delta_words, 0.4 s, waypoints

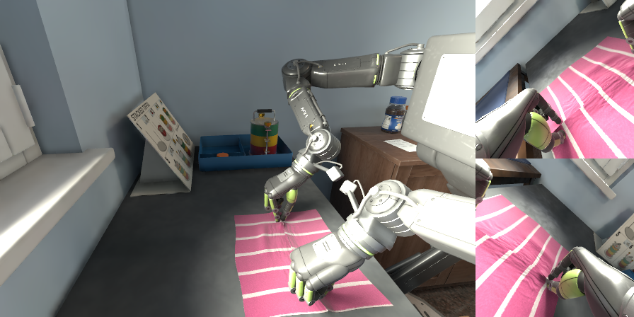R 109 405 513, 0 100 0, -99 0 -14, 0, tips 15 37 125, 19 52 126, 6 44 72, -10 40 63, -21 39 57. L 127 406 298, 0 100 0, 100 0 3, 10, tips 15 -20 124, 17 -47 124, 6 -44 74, -9 -40 66, -22 -39 60. Base. Camera 420, 0 41 91, 100 1 0

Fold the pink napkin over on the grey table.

R down 4 away 1 tipaway 0 open 1t502515495i501487495m501500495r500500495l500500496 L right 1 down 5 near 1 tipaway 0 close 10t500483498i502510496m500500495r500500495l502500495 B500500500
